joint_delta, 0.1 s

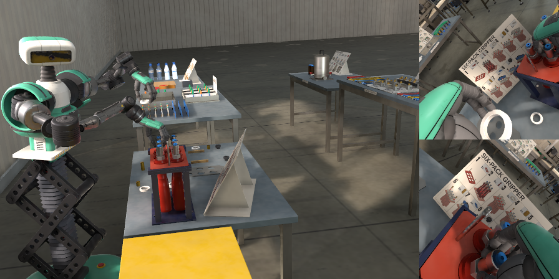R joints 81 38 -79 113 45 -74 60, 507 -32 274, 7 1 -100, 96 27 7, 19, tips 16 33 123, 22 66 126, 4 66 125, -12 59 122, -27 61 109. L joints 87 74 -54 133 83 -86 44, 397 200 428, 0 0 -100, -97 25 0, 44, tips 16 -17 124, 24 -77 126, 6 -76 125, -10 -43 56, -22 -42 51. Torso joints 287. Base. Camera 1000 -1754 799, -15 95 -28, 99 14 -5

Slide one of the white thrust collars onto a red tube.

R505500506505511490496485t503535483i498476491m501488496r500500500l500500500 L502502502502502499501485t500484497i499507499m500509497r500501500l500500500 B500500500
